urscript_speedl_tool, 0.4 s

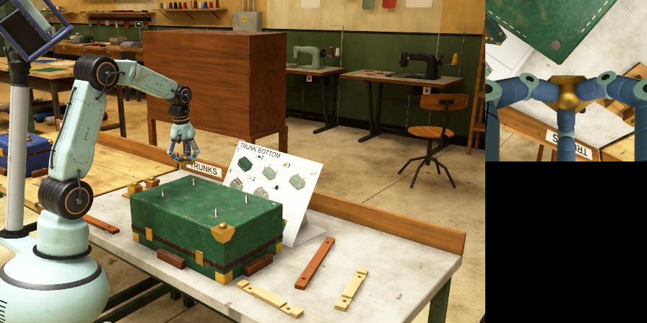R -217 546 1717, 6 99 8, -83 1 56, 18, tips 0 -16 131, 16 9 132, -14 8 132. Base. Camera 774, 0 31 95, 100 1 0

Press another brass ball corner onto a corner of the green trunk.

speedl(in_tool([0.033, -0.057, 0.018, -0.04, 0.25, -0.27]), a=5)
rq_move(250)
set_thumb([0.000, 0.000, 0.000])
set_index([0.000, 0.000, 0.000])
set_middle([0.000, 0.000, 0.000])
set_base([0.000, 0.000, 0.000])
